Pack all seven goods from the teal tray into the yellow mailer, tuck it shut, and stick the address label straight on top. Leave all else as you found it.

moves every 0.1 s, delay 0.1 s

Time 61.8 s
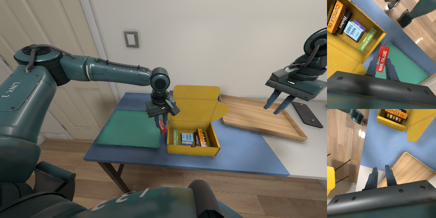C540 R602563325500600500457500590022e623524255 L504589334500600500403500475023e433521325 E517540

L533511504500524500500
L523526503501516499500
L511540502501508499500
L502546501
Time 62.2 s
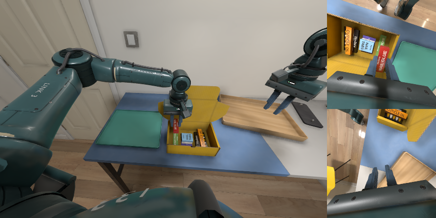C540 R602563325500600500457500590022e623524255 L517596335500600500400500507023e444528327 E517540

L499540500
L499532500e505513501
L500522500
L500514500
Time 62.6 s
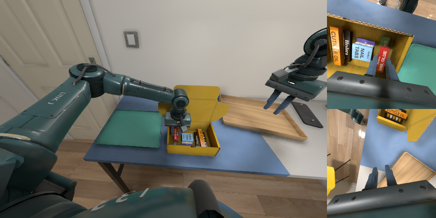C540 R602563325500600500457500590022e623524255 L517613335500600500400500508023e446535328 E517540

hold
L500501500
hold
hold
L500500500500500500510
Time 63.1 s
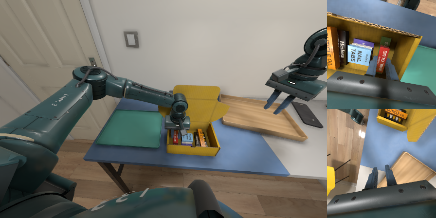C540 R602563325500600500457500590022e623524255 L517615335500600500400500508023e446536328 E517540

L500500500500500500506
hold
hold
L500494500
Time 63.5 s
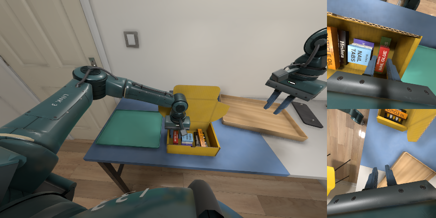C540 R602563325500600500457500590022e623524255 L517615335500600500400500508029e446536328 E517540

L500484500
L500470500
L499457500500501500500
L496451502503506498500
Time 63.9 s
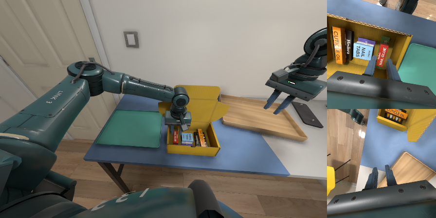C540 R602563325500600500457500590022e623524255 L516600335501600501400501509029e444530328 E517540

L490451504508514496500e477472494
L486454506511520494500e468473491
L484458507512523493500
L483461509512525492493
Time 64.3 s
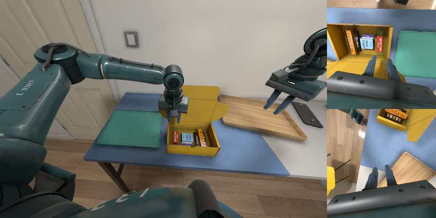C540 R602563325500600500457500590022e623524255 L510580338514598515409506540029e431519324 E517540

L483464511512527492500
L483469513511527492500
L482472515509528492500
R495501504500503501500 L482477516508528492500
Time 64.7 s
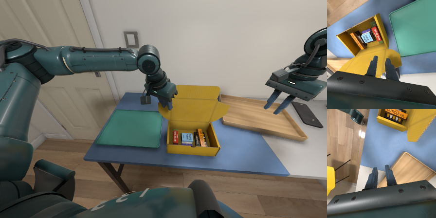C540 R601563325500600500457500590022e623524255 L502567344534592520434508575022e413520318 E517540

R487502511500508502500 L482482518507528492500e471509485
R476504521499513503500 L483491518506529492500
R467505529499518505500 L484501517507529492500
R461506533499522506500 L486513515507528492500
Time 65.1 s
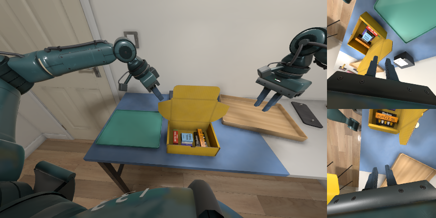C540 R590565335494600500479499598022e617524264 L495565351552585510473506596022e402526312 E517540

R460506535499523506500 L488522512506528492500
R465505531499520506500 L490527509505525493500
R474504523499515505500 L493526506504518494500
R485502514500509503500 L497518502503511496500
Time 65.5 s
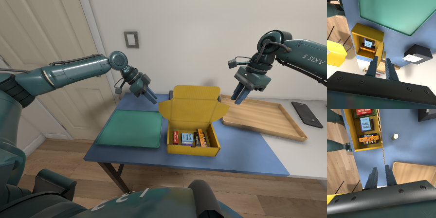C540 R578566347487599500504501600022e606525276 L492574355561580497503501600022e399535311 E517540

R494501506501504501500 L499508500
R499500501 L500501500501501500500
hold
hold
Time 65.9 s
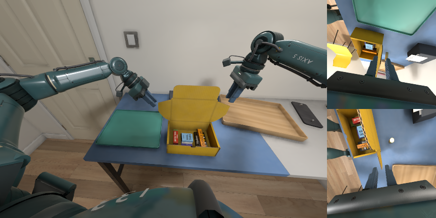C540 R576567348486599501508500600022e605525277 L491576355561579496508500600022e399537311 E517540

hold
R499511500 L507509500
R499521500 L514518500499501500500e510502509
R499523500 L515519499
R498518500 L512514499
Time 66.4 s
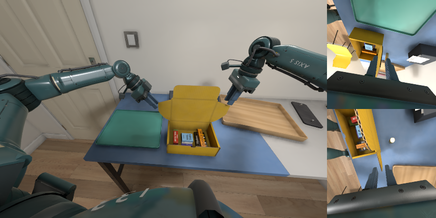C540 R575574348486599501508500600022e606528277 L496582355561579494508501600022e402538313 E517540

R498512500 L507510499
R499506500500500500478 L504506500500500500478
R499503500
hold
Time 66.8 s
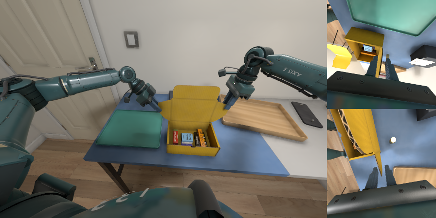C540 R575577348486599501508500600007e606530277 L498585354561579494508501600012e403539314 E517540

hold
hold
hold
R500500500500501500500 L500500499500498500500
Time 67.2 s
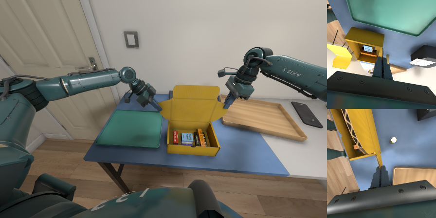C540 R575577348486599501508500600002e606530277 L498585354561579494508501600002e403539314 E517540

R500500497500509500500 L500500496500491500500
R499500493500518500500 L500500492500483500500
R498500490500524500500e512496489 L501500488500477500500
R497500489500528500500e511495490 L503500486499473500500
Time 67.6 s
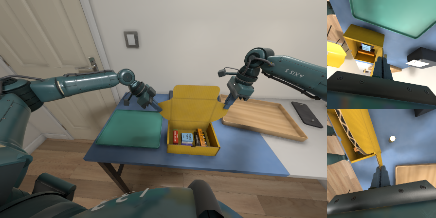C540 R574577346487599504530500595002e609530274 L498585351561579509485500599002e399537311 E517540

R495500489500530500500e510495490 L505500486499470501500
R493500489500531500500 L506501487499470501500e503498503
R492500490499531500500 L508501487499469501500
R490500491499532500500 L509501488498468500500
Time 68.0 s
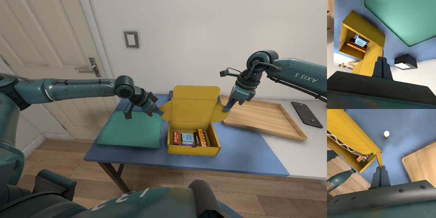C540 R572577341490599510570500572002e613528270 L500585346550579536442499582002e399535311 E517540

R489500492500532501500 L511502489499469500500
R488501491502532501500 L512502490501469500500
R488502491504531501500 L513504490503469499500
R487503491506530502500e502500498 L514505490504470498500e553506524
